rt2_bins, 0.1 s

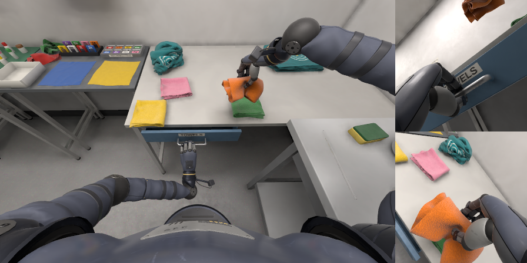R 580 -180 1022, 0 0 -100, 91 42 0, 18, tips 19 35 123, 20 68 125, 4 68 124, -12 65 122, -28 66 109. L 482 25 729, 96 1 -27, -27 0 -96, 0, tips 15 -41 122, 17 -52 122, 5 -52 122, -12 -54 122, -29 -58 109. Base. Head 0 56. Camera 124 0 1373, 56 0 -83, 0 -100 0

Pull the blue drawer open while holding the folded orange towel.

0 128 128 128 128 128 128 248 128 128 128 128 128 128 128 128 128 128 128 128 128 128 128 125 127 128 128 128 128 255 128 128 128 128 128 128 128 128 128 128 128 128 128 128 128 128 128 128 128 128
